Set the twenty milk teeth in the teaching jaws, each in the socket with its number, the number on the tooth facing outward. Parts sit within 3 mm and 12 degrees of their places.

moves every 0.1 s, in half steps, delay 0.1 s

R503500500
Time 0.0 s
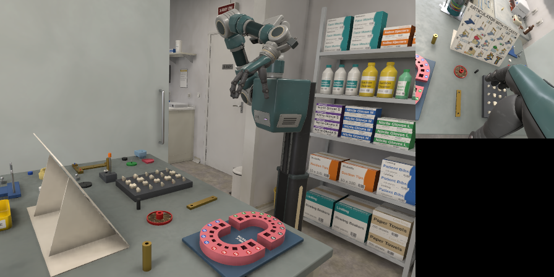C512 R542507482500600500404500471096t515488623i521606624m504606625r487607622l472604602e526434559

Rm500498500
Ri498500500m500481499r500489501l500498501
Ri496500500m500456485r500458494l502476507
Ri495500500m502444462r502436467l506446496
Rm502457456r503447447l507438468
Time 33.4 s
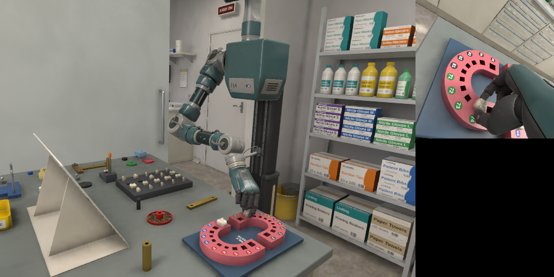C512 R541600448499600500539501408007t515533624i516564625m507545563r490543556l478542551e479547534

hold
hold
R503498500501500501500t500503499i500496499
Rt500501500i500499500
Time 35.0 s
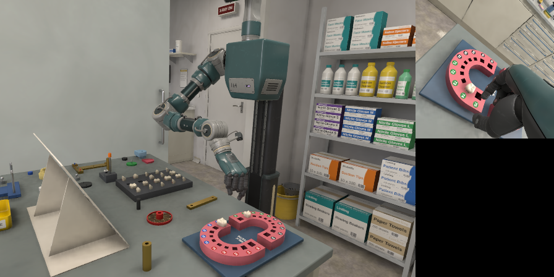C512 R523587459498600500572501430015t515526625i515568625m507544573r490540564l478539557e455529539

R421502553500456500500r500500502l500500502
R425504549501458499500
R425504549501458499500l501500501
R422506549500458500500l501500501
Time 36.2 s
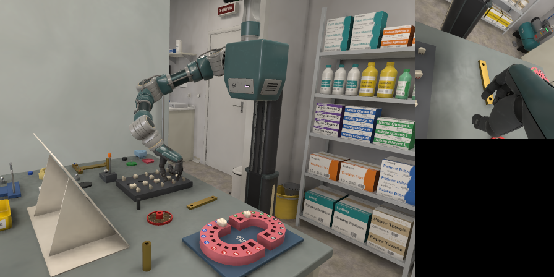C512 R468590494500600499596500528016t515525625i515568625m506543574r490540566l479539560e440508558

R416512551501440501500e495484494
R442516535500456503500e497492491
R473522518501474504500
R491524505
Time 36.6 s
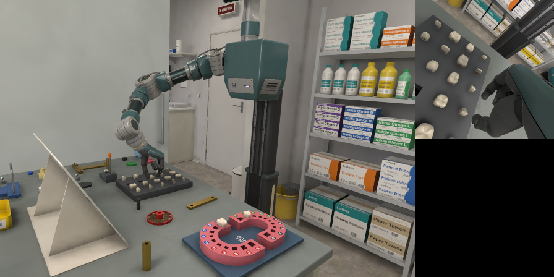C512 R451593505501600499578500562016t515525625i515568625m506543574r490540566l479539560e439506557

R503518500501498501500
R503506500
hold
hold
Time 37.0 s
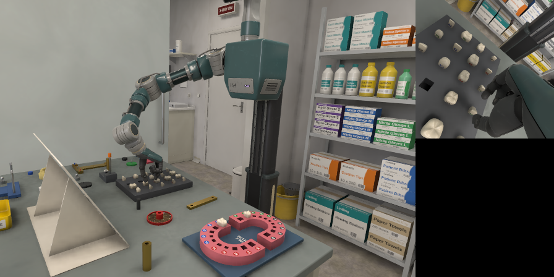C512 R451595505500600500578500563016t515525625i515568625m506543574r490540566l479539560e439507556

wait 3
R503498497
hold
R503498500
hold
R503502500
R503514497
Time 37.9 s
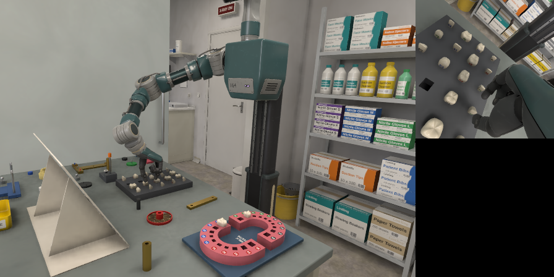C512 R451595505500600500578500563016t515525625i515568625m506543574r490540566l479539560e439507556

R504526496
R503532497501500501500
R504530499
R503524500
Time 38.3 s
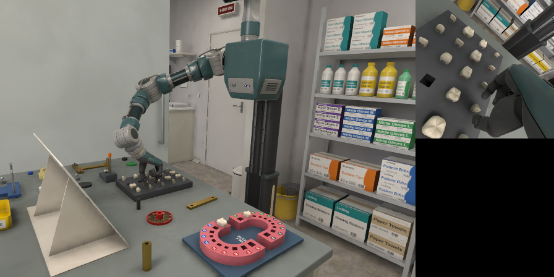C512 R451600504500600500578500563016t515525625i515568625m506543574r490540566l479539560e441510553

R503514500500500500500
R503506500
hold
hold
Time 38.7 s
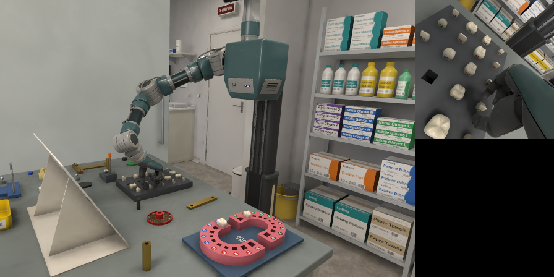C512 R451603504500600500578500563016t515525625i515568625m506543574r490540566l479539560e441511552

Rt500501499
Rt500505499i500499500
Rt500506500i500497501
R501500499t500504500
Rt500503500i500496500
Rt500504500i501493500
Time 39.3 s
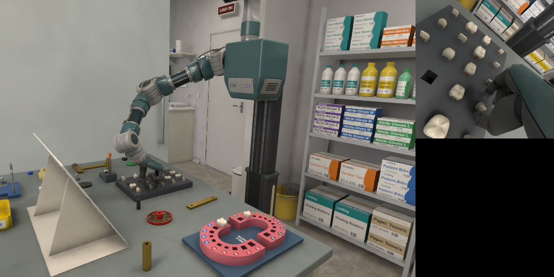C512 R451603504500600501578500563010t515530624i515567626m506543574r490540566l479539560e441512552

Ri501492499
Rt500504500
Rt500504500i501493500
R503500500t500504500i500495500
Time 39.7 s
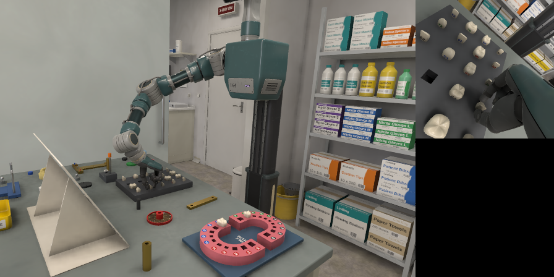C512 R451603504500600501578500563003t515534624i516560626m506543574r490540566l479539560e441512552

Rt500501500i500499500
Rt500505498i500496498m500500499r500500499l500500499
Rt501509497i501492497m501500497r500500497l500500497
R503498500
R503486500t501509498i502491497m500500497r500500497l501500497
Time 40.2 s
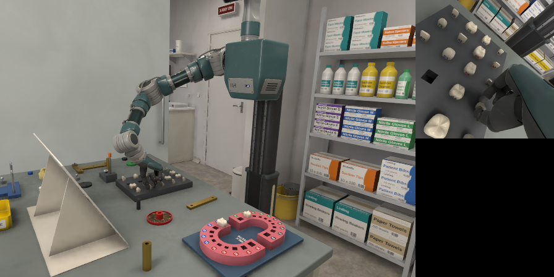C512 R451603504500600501578500563001t515535624i516559626m507544572r490540564l479539557e441512552

R503468500m500500497r500500497l501501498
R503444500m500500497r500500497l501501498
R510430496500506500500m500500497r500500497l500500498e484464518
R547444480500530500500m500500497r500500497l500500498e490478515
